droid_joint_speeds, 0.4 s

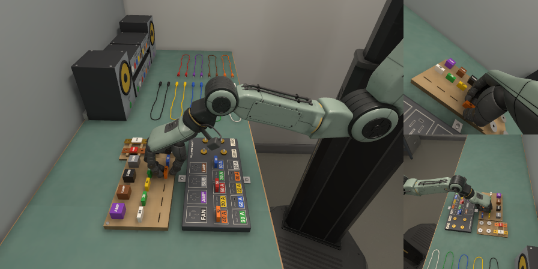R joints 68 11 92 0 -64 0, 322 -540 37, 2 -4 -100, 38 -92 5, 15, tips 19 39 149, 30 73 150, 8 73 149, -13 48 80. Torso joints 754. Base. Camera 692 -286 525, -72 -29 -63, -39 92 2

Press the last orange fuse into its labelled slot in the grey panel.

[0.00, 0.00, 0.00, 0.00, 0.00, 0.00, 0.97, 0.001, 0.020, 0.001, 0.000, -0.016, 0.000, 0.000, -0.010, 0.000, 0.000, 0.000, 0.000, 0.000, 0.000, 0.000, 0.000]
